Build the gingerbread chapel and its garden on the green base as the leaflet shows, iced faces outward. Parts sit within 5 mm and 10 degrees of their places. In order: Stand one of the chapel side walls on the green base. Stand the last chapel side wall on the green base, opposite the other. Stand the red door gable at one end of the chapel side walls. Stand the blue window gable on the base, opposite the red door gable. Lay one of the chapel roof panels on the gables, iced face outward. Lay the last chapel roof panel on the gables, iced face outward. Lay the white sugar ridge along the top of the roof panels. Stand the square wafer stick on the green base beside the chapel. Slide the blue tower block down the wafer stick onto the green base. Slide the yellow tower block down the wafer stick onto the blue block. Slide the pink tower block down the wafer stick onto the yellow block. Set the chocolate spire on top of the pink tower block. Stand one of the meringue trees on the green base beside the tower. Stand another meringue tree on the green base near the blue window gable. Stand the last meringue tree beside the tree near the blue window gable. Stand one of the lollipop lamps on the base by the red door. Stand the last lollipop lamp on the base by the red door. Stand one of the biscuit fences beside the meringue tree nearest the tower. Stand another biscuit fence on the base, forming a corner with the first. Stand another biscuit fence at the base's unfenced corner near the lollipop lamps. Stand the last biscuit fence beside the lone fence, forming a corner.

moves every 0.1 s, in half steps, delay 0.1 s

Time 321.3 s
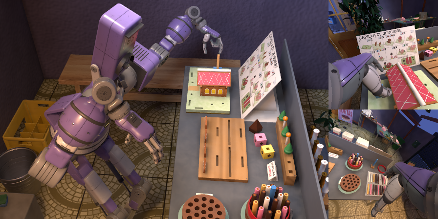C542 R479720454500600500587500450096t515488623i521606624m504606625r487607622e410723439 L554791688500590457400501502038t515490625i515417625m506456574r490459566e483779665

B523464519
B522465518
B521468517
B519471516
B516475514
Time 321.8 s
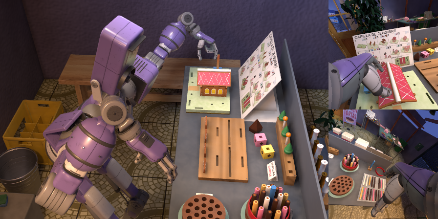C542 R488720436500600500590500457096t515488623i521606624m504606625r487607622e420723416 L546791675503591458400501495038t515490625i515417625m506456574r490459566e477779647

B513478511
B510483509
B508488506
B505493504
hold
